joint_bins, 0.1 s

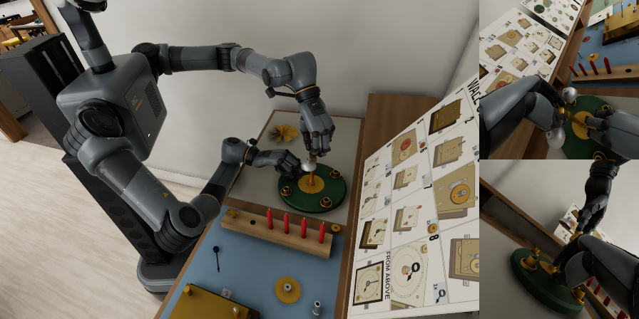R joints 40 41 -80 107 -31 -102 108, 563 -122 42, 64 -32 -70, 63 -32 71, 11, tips 17 33 124, 25 61 124, 6 61 124, -13 40 67. L joints 79 24 -61 81 81 -61 -1, 604 -148 159, 0 -1 -100, -35 94 -1, 15, tips 17 -30 123, 25 -60 124, 6 -63 125, -14 -43 56. Torso joints 561. Base. Camera 475 -691 629, -11 74 -66, 99 2 -14

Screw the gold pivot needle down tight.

128 128 128 128 128 128 128 66 129 127 127 128 128 128 128 128 128 128 128 128 128 128 128 129 126 129 133 43 128 129 128 128 128 128 128 127 128 128 128 128 128 128 128 128
